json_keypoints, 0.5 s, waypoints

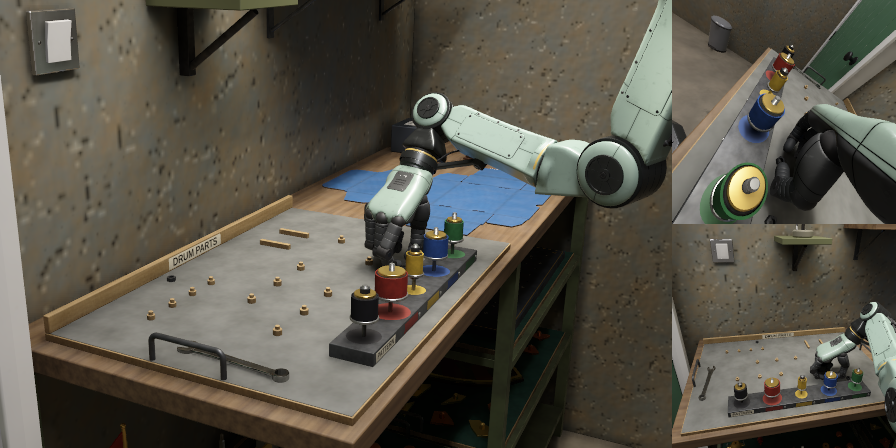R 514 52 19, 0 0 -100, 3 100 0, 10, tips 22 35 129, 23 77 131, 8 52 89, -13 48 79. Base. Camera -164 1154 514, 57 -76 -31, -80 -60 1
{"arm": {"points": [514.8, 51.8, 138.8, 514.0, 36.5, 18.9, 514.9, 66.7, 18.8], "thumb": [21.8, 35.3, 128.6], "index": [23.3, 76.7, 131.0], "middle": [8.2, 52.3, 89.1], "ring": [-13.2, 48.5, 79.2]}, "base": [0.0, 0.0, 0.000]}

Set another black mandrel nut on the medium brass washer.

{"arm": {"points": [514.5, 51.8, 130.7, 514.2, 38.3, 10.8, 514.9, 64.9, 10.7], "thumb": [22.3, 38.8, 128.6], "index": [23.8, 73.2, 130.9], "middle": [8.2, 52.4, 88.8], "ring": [-13.2, 48.8, 78.8]}}
